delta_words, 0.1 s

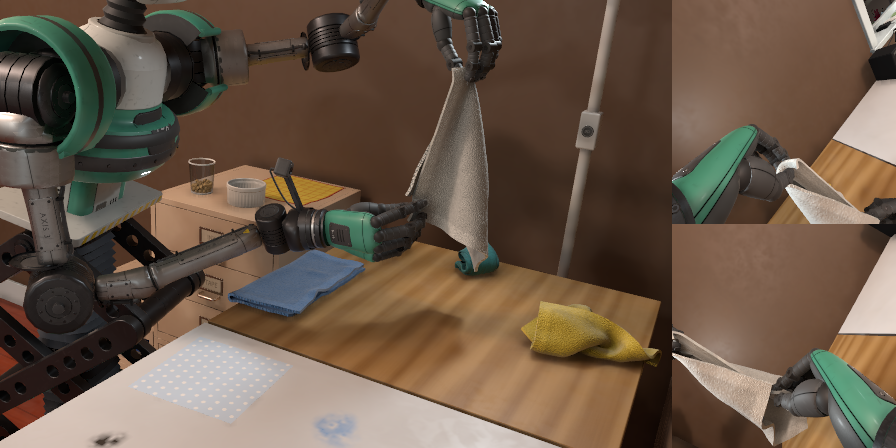R 140 314 995, 91 -22 34, 35 0 -94, 0, tips 14 40 126, 24 53 127, 3 52 126, -12 47 122, -28 49 109. L 190 111 1002, 19 95 -24, -58 30 76, 0, tips 18 -43 122, 20 -59 125, 4 -56 124, -13 -53 122, -27 -54 109. Base. Camera 670, 2 33 94, 100 -7 0

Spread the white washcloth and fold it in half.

R right 0t503527489i496484493m501492496r500500500l500500500 L right 0 close 1t500486494i500512496m500504499r500500500l500500500 B500500500
